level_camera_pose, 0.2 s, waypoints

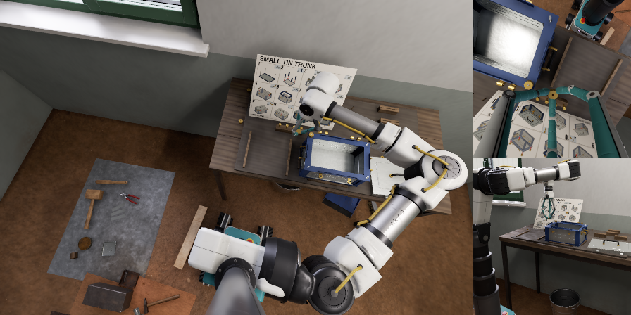R 265 889 463, -1 100 0, -94 -1 35, 14, tips 0 -12 199, 13 8 199, -12 7 199. Base. Camera 1047, 0 93 36, 100 0 0
R566722366499600500406499535014t500500500i500500500m500500500 B500500500

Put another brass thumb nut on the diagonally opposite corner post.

R577721358500600500401500516000t500512496i483489493m517491493
